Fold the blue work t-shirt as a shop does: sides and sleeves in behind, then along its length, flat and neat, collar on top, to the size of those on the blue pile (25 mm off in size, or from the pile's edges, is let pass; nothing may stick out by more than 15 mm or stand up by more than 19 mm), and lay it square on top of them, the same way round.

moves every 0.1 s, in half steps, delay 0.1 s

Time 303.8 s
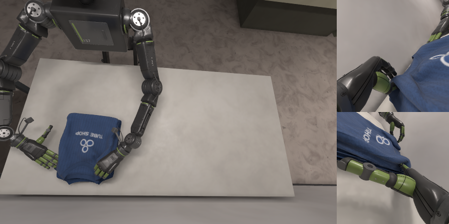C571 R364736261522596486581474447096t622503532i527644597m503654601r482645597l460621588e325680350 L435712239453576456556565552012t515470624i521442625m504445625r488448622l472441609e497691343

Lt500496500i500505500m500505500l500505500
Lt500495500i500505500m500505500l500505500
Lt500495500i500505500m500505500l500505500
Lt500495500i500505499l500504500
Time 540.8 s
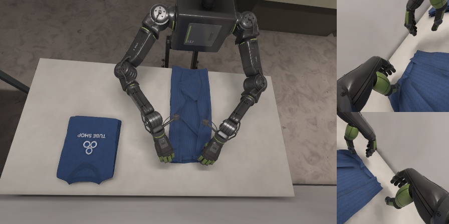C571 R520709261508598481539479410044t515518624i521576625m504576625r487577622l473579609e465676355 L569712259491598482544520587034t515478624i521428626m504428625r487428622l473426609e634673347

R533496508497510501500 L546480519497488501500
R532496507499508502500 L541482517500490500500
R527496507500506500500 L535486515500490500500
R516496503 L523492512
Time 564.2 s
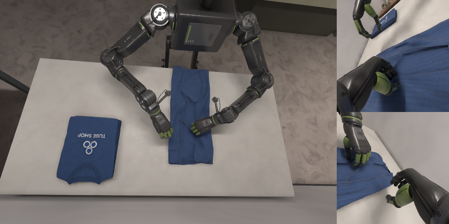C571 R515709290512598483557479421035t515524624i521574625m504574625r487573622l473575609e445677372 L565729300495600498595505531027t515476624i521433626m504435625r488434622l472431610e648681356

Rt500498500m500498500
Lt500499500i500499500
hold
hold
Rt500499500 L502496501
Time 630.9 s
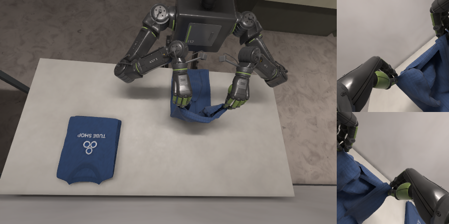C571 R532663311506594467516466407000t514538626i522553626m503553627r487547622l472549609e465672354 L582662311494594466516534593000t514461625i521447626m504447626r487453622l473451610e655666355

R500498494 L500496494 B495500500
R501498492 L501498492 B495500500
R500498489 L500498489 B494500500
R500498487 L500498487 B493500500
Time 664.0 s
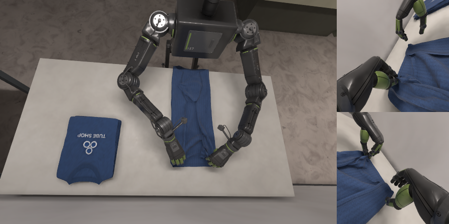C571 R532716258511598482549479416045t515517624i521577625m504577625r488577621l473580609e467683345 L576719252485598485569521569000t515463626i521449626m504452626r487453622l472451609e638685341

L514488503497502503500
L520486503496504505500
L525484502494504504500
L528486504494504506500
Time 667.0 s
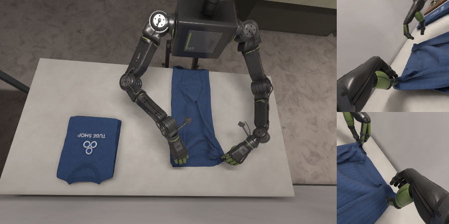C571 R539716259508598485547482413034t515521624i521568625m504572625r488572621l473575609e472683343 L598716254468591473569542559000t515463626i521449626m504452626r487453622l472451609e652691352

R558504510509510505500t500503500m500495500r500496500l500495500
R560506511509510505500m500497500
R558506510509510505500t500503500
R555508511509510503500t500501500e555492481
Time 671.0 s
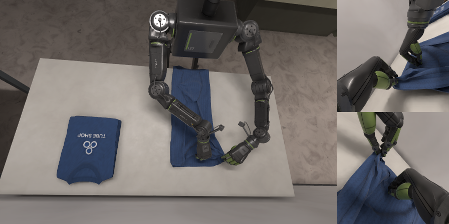C571 R571732261501600497526497404000t515541626i521552626m504548626r488553621l472550609e506685337 L598716254468591473569542559000t515463626i521449626m504452626r487453622l472451609e652691352

Rt501513496i499492497m501496498
Rt501514496i499491497
Rt501513496
hold
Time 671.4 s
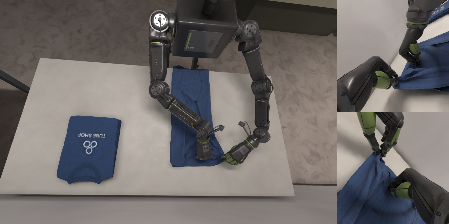C571 R571732261501600497526497404000t515543625i522551626m504548626r488547621l473549609e506685337 L598716254468591473569542559000t515463626i521449626m504452626r487453622l472451609e652691352

hold
R498494499
R497488497
R498484493
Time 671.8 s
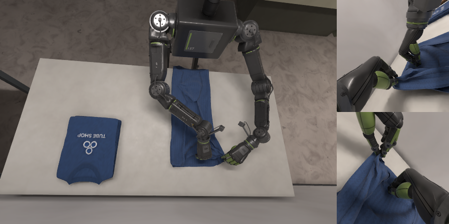C571 R571731260501600497526497404000t515543625i522551626m504548626r488547621l473549609e506684337 L598716254468591473569542559000t515463626i521449626m504452626r487453622l472451609e652691352

R498484493m500496498
R498484493
R498484493
R498486493t500501499i499500499m500503499r500504500l500503500
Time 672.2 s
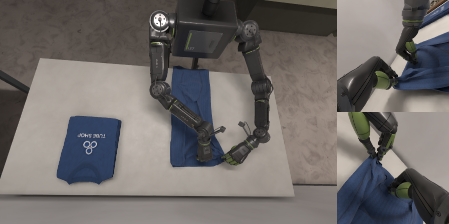C571 R570728258501600497526497404000t515543625i522551626m504547626r488547621l473549609e507682336 L598716254468591473569542559000t515463626i521449626m504452626r487453622l472451609e652691352

R498488495t500500499l500504500
hold
Rt500504498i499496499m500499500
Rt501506498m500499500
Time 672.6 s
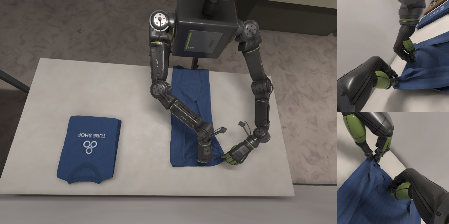C571 R570727257501600497526497404000t515542625i521552626m504550625r488551621l473553609e508681335 L598716254468591473569542559000t515463626i521449626m504452626r487453622l472451609e652691352

hold
Rt501505499
Rt501504499
hold
Ri500497499
hold
R499496502
Rt500503499
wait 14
R498498506
R496498511t500500499i500501500m500503500r499503500l499503500
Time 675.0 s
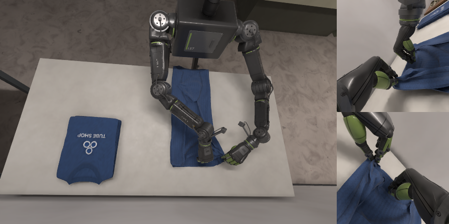C571 R571727257501600497526497404000t515542625i521552626m504550625r488551621l473553609e508681335 L598716254468591473569542559000t515463626i521449626m504452626r487453622l472451609e652691352

R495500513498500499500t500492500i500510501m500506499r500508500l499509500
R497502514t500485500i501515501m500519503r500513500l499512500
R497502516t500486500i500513499m500514500r501509500l500512500
R497504516498500499500m500509500r500509500l500508500
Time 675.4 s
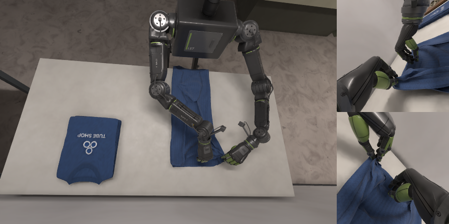C571 R570727260501600496526496404016t515532625i522563627m504562627r488561621l472563609e505683336 L598716254468591473569542559000t515463626i521449626m504452626r487453622l472451609e652691352

R497504514l501505500
R497506514m500501500
R495510513498500499500
R496512511
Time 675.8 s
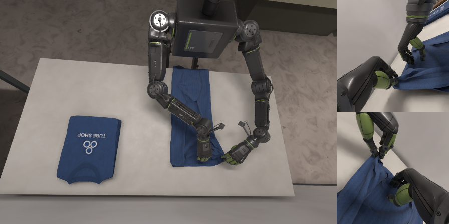C571 R570729262501600495526495404025t515527624i521567625m504567625r488568621l472569609e503686337 L598716254468591473569542559000t515463626i521449626m504452626r487453622l472451609e652691352

R497512509498500499500e493504502
R499510508
R498506506498500499500
R499504504
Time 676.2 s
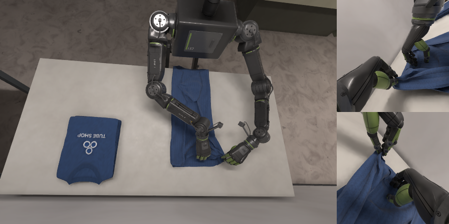C571 R570732264502600494526493404026t515527624i521568625m504567625r488568621l473569609e502687338 L598716254468591473569542559000t515463626i521449626m504452626r487453622l472451609e652691352

hold
R497500501
hold
Rt501500500
hold
Rt501499500
Rt500504500i500496500m500495500r500496500l500495500
hold
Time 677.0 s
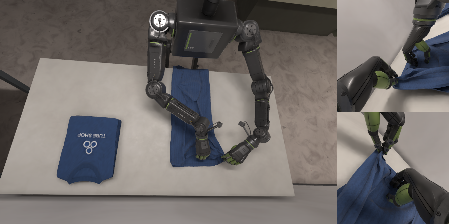C571 R570733264502600493526493404024t515527624i521567625m504566625r488567621l472568609e502687338 L598716254468591473569542559000t515463626i521449626m504452626r487453622l472451609e652691352

R500500500498500499500t500504500i500495500m500495500r500495500l500495500
R501498498496500499500t500504500i500495500m500495500r500495500l500495500
R499498497t500504500i500495500m500495500r500495500l500495500
R499500497496500499500t500504500i500495500m500494500r500495500l500494500
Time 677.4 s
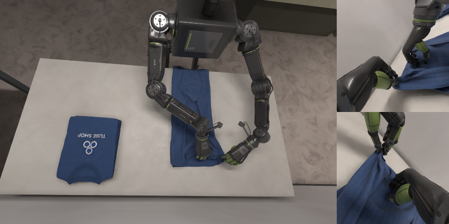C571 R570732263502600492526492404014t515531624i521561625m504560626r488561621l472562609e502687338 L598716254468591473569542559000t515463626i521449626m504452626r487453622l472451609e652691352

R499498496496500499500t500505500i500495500m500494500r500495500l500494500
R499500497494500498500t500505500i500495500m500494500r500495500l500494500
R499500497494500498500t500506500i500494500m500494500r500495500l500494500
R499500497496500499500t500506500i500494500m500494500r500495500l500494500
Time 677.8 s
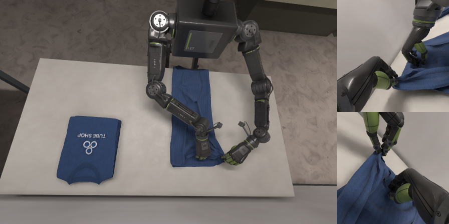C571 R570732262503599489526488404004t515535625i521555626m504553626r488555622l472555610e502688338 L598716254468591473569542559000t515463626i521449626m504452626r487453622l472451609e652691352

R499500496496500499500t500507499i500494499m500494499r500495500l501495500
R499500497494500498500t500508499i500493498r500495500
R500500500t500508497i499495498r500496500
R498500499t501513496i499494498m501496498
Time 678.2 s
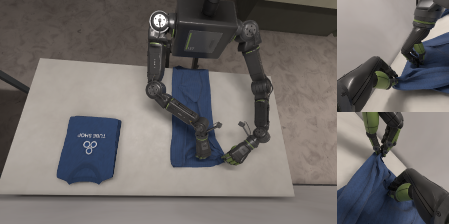C571 R570732261504599486526485405000t515537626i522551626m504549626r487549622l473549610e501689339 L598716254468591473569542559000t515463626i521449626m504452626r487453622l472451609e652691352

R498500499498500499500t501513496i499493498m501495498
R497500501
Rt501513496
Rt501514496
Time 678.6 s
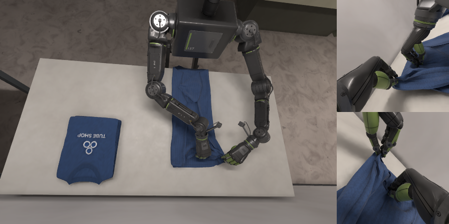C571 R571732261504599485526484405000t515537626i522550625m504549627r487547622l473549610e501689339 L598716254468591473569542559000t515463626i521449626m504452626r487453622l472451609e652691352

hold
Ri499494498
hold
R497500501
R498496499502500501500
R498492495
R498486493504500501500
R499480491506500502500
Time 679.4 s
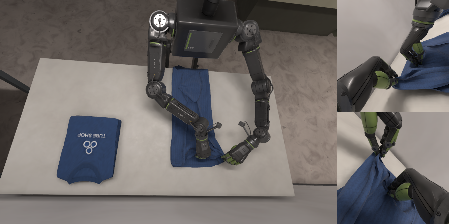C571 R570731260503599487526486404000t515537626i522550626m504549627r487547622l473549610e502687338 L598716254468591473569542559000t515463626i521449626m504452626r487453622l472451609e652691352

R501478492
R498480493504500501500
R498484493504500499500
R498486495504500499500
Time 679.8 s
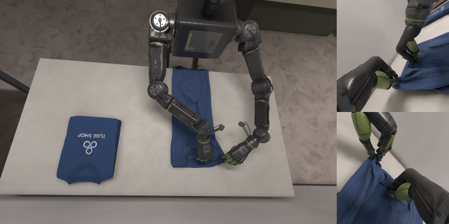C571 R571728258503600491526490404000t515537626i522550626m504549627r487547622l473549610e505684336 L598716254468591473569542559000t515463626i521449626m504452626r487453622l472451609e652691352

R499490497502500501500
hold
hold
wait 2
R497508503498502499500
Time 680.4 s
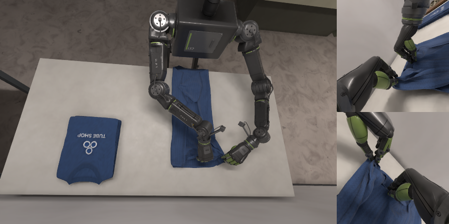C571 R571727257502600492526491404000t515537626i522550626m504549627r487547622l473549610e506683336 L598716254468591473569542559000t515463626i521449626m504452626r487453622l472451609e652691352

R497518503496506499500
R497520503496506499500
R499518504496506499500
R499514504496504499500
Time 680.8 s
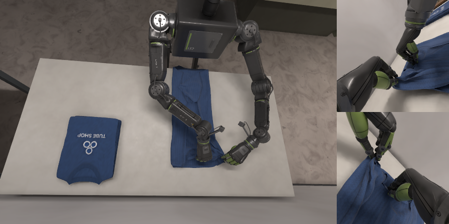C571 R570731257503599489523489403000t515537626i522550626m504549627r487547622l473549610e506686337 L598716254468591473569542559000t515463626i521449626m504452626r487453622l472451609e652691352

R499510504498502499500
hold
R497504501
R497504501
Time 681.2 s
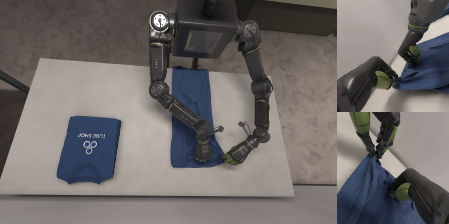C571 R570732257503599488521488403000t515537626i522550625m504549627r488547622l473549610e506687338 L598716254468591473569542559000t515463626i521449626m504452626r487453622l472451609e652691352

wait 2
R498504499502500501500t501512496i499496498m500498498r500502501l499502500
R499504497504500501500t500497500i500511502m499511501r499512502l496510503
R498504495504500501500t500476500i500531502m499528501r498530503l497534502
R498502495504500501500t501470500i500536501m500538501r500536500l500536499
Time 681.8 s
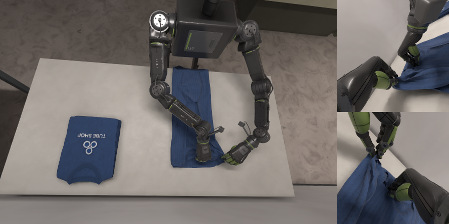C571 R571732257502599490521489403003t515536625i521553626m504555627r487555623l470556612e508685337 L598716254468591473569542559000t515463626i521449626m504452626r487453622l472451609e652691352

R499502496506500502500t500465498m500526498l502525497e515482495
R499506497506500502500t500471497i500515497m501513498r502512498l501513496e513480492
R497506497504500501500t500478496m500506498r501508498l502507497e511484493
R499504497504500501500t500486496i500504499e512486496
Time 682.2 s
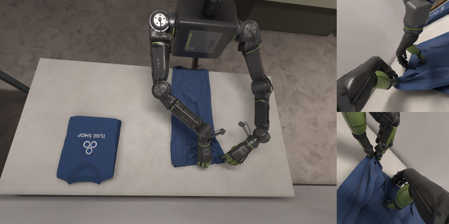C571 R571732255501600493522493403071t515501624i521588626m504587626r488586623l471588610e510681335 L598716254468591473569542559000t515463626i521449626m504452626r487453622l472451609e652691352

R499502497t502493498e512486496
R499500496500500500500t501498500r500501500e510488497
R499498496t500504501e510488497
R499498496500500500500t500507501e512488496
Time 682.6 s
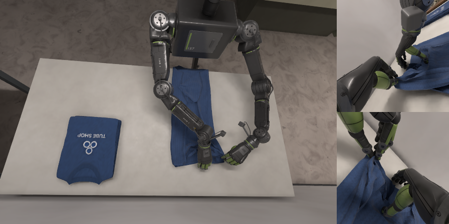C571 R571733254501600495522495402084t516491621i521590625m504590625r488591622l473589609e512679335 L598716254468591473569542559000t515463626i521449626m504452626r487453622l472451609e652691352

R499498496t500508501e514488496
R499498496502500501500t500507501e515488499
R499498496t499505501e513488498
R499500496e513490498
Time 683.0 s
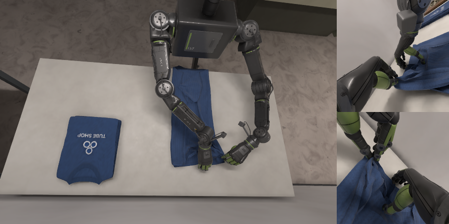C571 R572733253500600497522497402075t516500623i521590625m504590625r488591622l473589609e514676334 L598716254468591473569542559000t515463626i521449626m504452626r487453622l472451609e652691352

R498500495t499502500e513490498
R498500495500500500500t499503500e515490499
R499500496t499503500e517490500
R499500496t499503500
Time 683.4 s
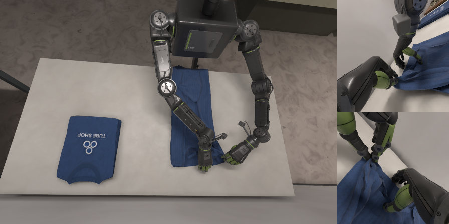C571 R572733251500600498522498402073t515502623i521590625m504590625r488591622l473589609e517673333 L598716254468591473569542559000t515463626i521449626m504452626r487453622l472451609e652691352

R499498496500500500500t500503500
R499498496
R500498494t500502500
R499498496t501502501
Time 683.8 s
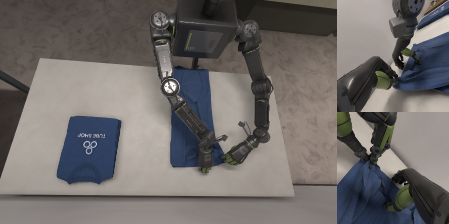C571 R572733250500600498522498402070t515505623i521590625m504590625r488591622l473589609e520672334 L598716254468591473569542559000t515463626i521449626m504452626r487453622l472451609e652691352

R499498497
R499498497500500500500
Rt501503500
hold
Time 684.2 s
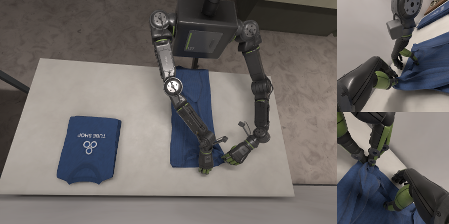C571 R572733248500600499522499402070t515505624i521590625m504590625r488591622l473589609e524671335 L598716254468591473569542559000t515463626i521449626m504452626r487453622l472451609e652691352

Rt500502500
hold
Rt500501501
hold
Rt500509500i500494500m500494500r500494500l499497500
R498492506t500512500i500488500m500488500r500488500l499490500
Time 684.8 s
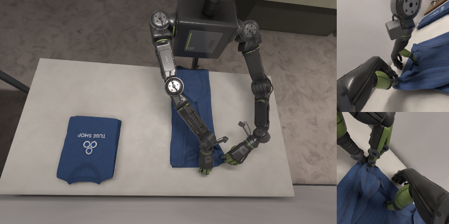C571 R572733248500600499522499402067t515506624i521589625m504589625r488590622l473588610e523671334 L598716254468591473569542559000t515463626i521449626m504452626r487453622l472451609e652691352

R497484508i500488500m500488500r500488500
R497476509500500500500t500511500i500488500m500488500r500488500l500494498
R498474512t500501500i500499500m501500500r500494500l500497499
R499480515503500499500t500505499i500497500m500499500r500494500l500496500
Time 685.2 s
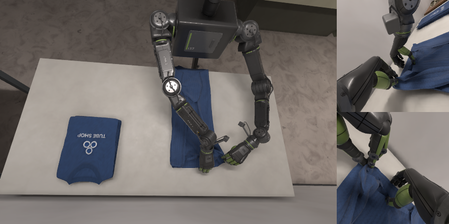C571 R572729249500600499521499402040t515519624i521575625m504575625r488575622l473577609e519671333 L598716254468591473569542559000t515463626i521449626m504452626r487453622l472451609e652691352

R498488518t500503500i500496500m500496500l500496500
R496494522500500500500m500495500
R497498527t500499500i500499500m500499500r500498500l500497500
R496500530498500499500t500504500i500497500m500499500r499500500l500499500
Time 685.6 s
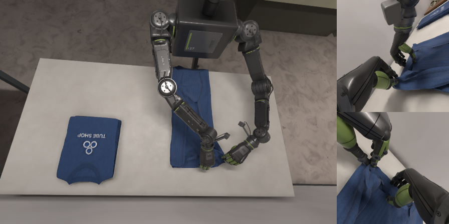C571 R572728254500600499521499402036t515522624i521572625m504573625r488571622l472573609e513671332 L598716254468591473569542559000t515463626i521449626m504452626r487453622l472451609e652691352

R495500532t500499500i500499500m499500500
R496500528t500504500i500497500m500498500l500501500e475500500
R498500523t500499500i500501500
R499502515498500499500r501500500
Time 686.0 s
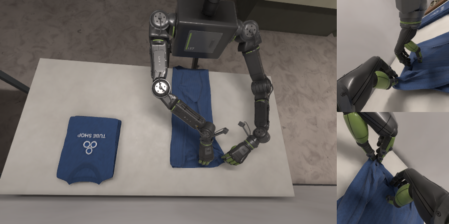C571 R572728259500600499521499402031t515524624i521569625m504571625r487572622l472573609e507672332 L598716254468591473569542559000t515463626i521449626m504452626r487453622l472451609e652691352

R499506508
R497510503
R497512503
R499510504
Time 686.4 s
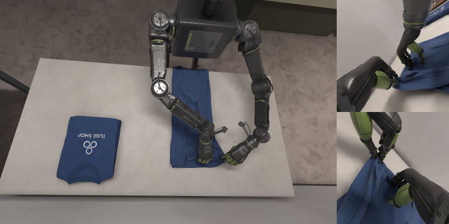C571 R572731260500600498521498402033t515522624i521571625m504571625r488572622l472573609e507674333 L598716254468591473569542559000t515463626i521449626m504452626r487453622l472451609e652691352

R499506502498500499500
R497506501
R497504503498500499500
R497502503
